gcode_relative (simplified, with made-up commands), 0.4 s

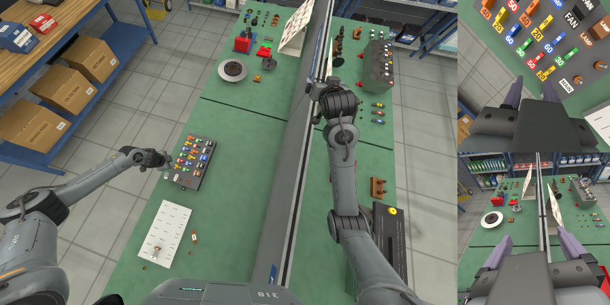R 684 -314 511, 85 -19 -49, -16 -98 9, 94. L 475 345 107, 24 -8 -97, -91 -36 -20, 44. Base. Camera 216 3 973, 36 2 -93, 6 -100 0

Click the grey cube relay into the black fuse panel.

T2 G91 G1 X-48.5 Y34.3 Z-35.4 A4.9 B11.2 C-29.0 S43.8
